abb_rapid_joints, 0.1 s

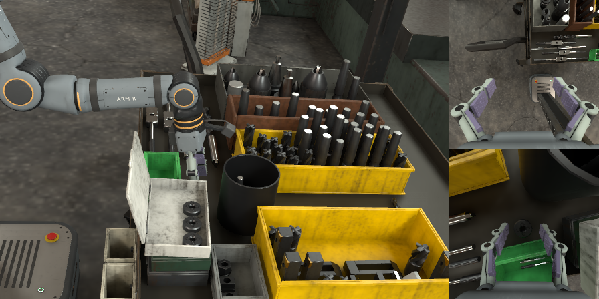R joints 19 9 78 6 -84 -166, 570 -293 46, 22 -6 -97, -27 -96 0, 62. L joints 19 114 124 113 -76 -149, 419 334 460, 30 -5 -95, -2 -100 4, 106. Torso joints 793. Camera 424 -1257 793, 17 81 -56, 99 -12 12
T_ROB_R: MoveAbsJ [18.9,9.2,78.5,5.5,-84.3,-166.3], vmax, fine, tool0;
T_ROB_R: g_MoveTo 62.3;
T_ROB_L: MoveAbsJ [18.6,114.1,124.4,113.3,-76.2,-149.2], vmax, fine, tool0;
T_ROB_L: g_MoveTo 106.0;
Set_torso [792.8];

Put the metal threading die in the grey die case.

T_ROB_R: MoveAbsJ [18.6,8.4,75.3,4.4,-80.6,-166.4], vmax, fine, tool0;
